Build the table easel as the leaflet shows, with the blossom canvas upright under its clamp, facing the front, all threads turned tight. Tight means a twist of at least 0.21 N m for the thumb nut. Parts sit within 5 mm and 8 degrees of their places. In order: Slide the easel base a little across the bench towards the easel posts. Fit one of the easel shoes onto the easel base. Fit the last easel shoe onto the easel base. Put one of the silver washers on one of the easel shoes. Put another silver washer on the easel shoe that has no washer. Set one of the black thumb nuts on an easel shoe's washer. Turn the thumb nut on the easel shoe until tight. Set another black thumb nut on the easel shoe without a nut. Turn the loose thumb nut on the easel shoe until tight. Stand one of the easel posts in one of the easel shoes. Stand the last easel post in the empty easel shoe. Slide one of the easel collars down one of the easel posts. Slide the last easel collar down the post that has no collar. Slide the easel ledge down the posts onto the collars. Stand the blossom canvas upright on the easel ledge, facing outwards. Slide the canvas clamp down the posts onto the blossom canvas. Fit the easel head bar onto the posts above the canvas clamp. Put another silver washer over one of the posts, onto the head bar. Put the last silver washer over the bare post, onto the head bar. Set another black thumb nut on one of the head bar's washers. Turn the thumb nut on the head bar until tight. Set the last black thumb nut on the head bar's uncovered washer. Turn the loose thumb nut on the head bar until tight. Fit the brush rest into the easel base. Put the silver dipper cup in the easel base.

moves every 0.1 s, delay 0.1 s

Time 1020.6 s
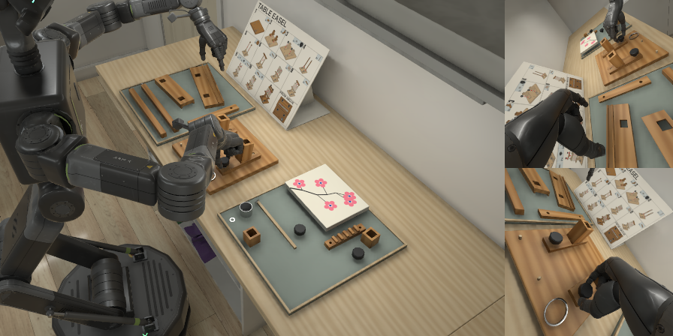C544 R473740505501600498546501589019t516524624i515569625m506545570r490541563l479540556e458669408 L459719607500600500428500569056t515502624i515405625m506456574r490460566l478461560e369684623

Rt491499500i508501500
Rt484504500i515496500
Rt483508500i517492500
Rt489509500i510492500
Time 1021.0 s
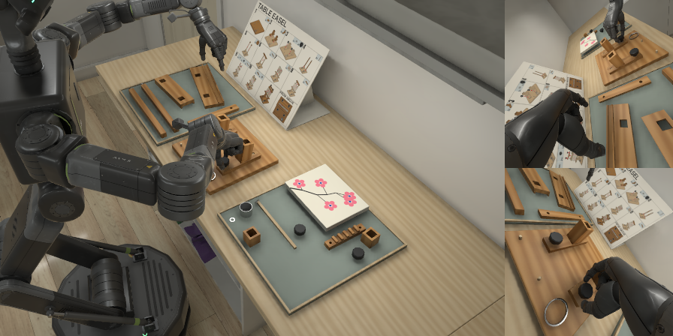C544 R473740505501600498546501589019t505524625i527569625m506545570r490541563l479540556e458669408 L459719607500600500428500569056t515502624i515405625m506456574r490460566l478461560e369684623

Rt498509499i502491499
Rt505510499i495490498
Rt508510499i493490497
Rt508505500i494493498
